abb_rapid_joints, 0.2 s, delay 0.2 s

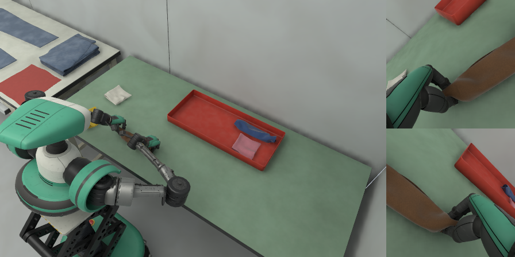R joints 79 51 -84 130 35 -81 78, 457 -93 16, 0 0 -100, 100 6 0, 0, tips 16 35 125, 25 51 126, 6 50 126, -10 43 56, -22 42 51. L joints 77 58 -82 132 37 -76 74, 454 120 16, -1 -1 -100, -100 8 1, 0, tips 15 -38 125, 24 -53 126, 7 -51 125, -10 -43 56, -22 -42 51. Torso joints 185. Base. Camera -185 -798 1274, 54 37 -76, 59 -81 3
T_ROB_R: MoveAbsJ [79.0,50.9,-84.3,129.9,35.5,-81.0,77.6], vmax, fine, tool0;
T_ROB_R: g_MoveTo 0.1;
T_ROB_R: Set_thumb [15.7,35.2,125.4];
T_ROB_R: Set_index [24.6,50.7,125.9];
T_ROB_R: Set_middle [6.2,49.7,126.3];
T_ROB_R: Set_ring [-10.5,43.3,55.6];
T_ROB_R: Set_little [-22.1,41.6,50.9];
T_ROB_L: MoveAbsJ [76.9,57.6,-81.9,131.9,37.4,-76.4,73.7], vmax, fine, tool0;
T_ROB_L: g_MoveTo 0.0;
T_ROB_L: Set_thumb [14.9,-37.6,125.2];
T_ROB_L: Set_index [23.8,-52.8,126.5];
T_ROB_L: Set_middle [6.6,-51.5,125.2];
T_ROB_L: Set_ring [-10.0,-43.3,55.7];
T_ROB_L: Set_little [-22.0,-41.9,50.7];
Set_torso [184.9];
Set_base [0.0,0.0,0.0];

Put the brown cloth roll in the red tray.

T_ROB_R: MoveAbsJ [79.8,50.9,-83.3,130.2,36.9,-81.8,77.0], vmax, fine, tool0;
T_ROB_R: g_MoveTo 0.0;
T_ROB_R: Set_thumb [20.8,77.9,102.5];
T_ROB_R: Set_index [17.5,30.4,116.0];
T_ROB_R: Set_middle [4.0,29.5,113.4];
T_ROB_R: Set_ring [-10.7,43.1,55.5];
T_ROB_R: Set_little [-21.5,41.3,51.2];
T_ROB_L: MoveAbsJ [77.6,57.8,-81.1,132.3,38.7,-77.1,73.2], vmax, fine, tool0;
T_ROB_L: Set_thumb [21.0,-79.2,102.5];
T_ROB_L: Set_index [17.8,-29.7,115.7];
T_ROB_L: Set_middle [4.1,-32.9,113.6];
T_ROB_L: Set_ring [-10.1,-43.6,55.6];
T_ROB_L: Set_little [-21.6,-41.9,50.6];
Set_base [0.1,-0.2,0.0];
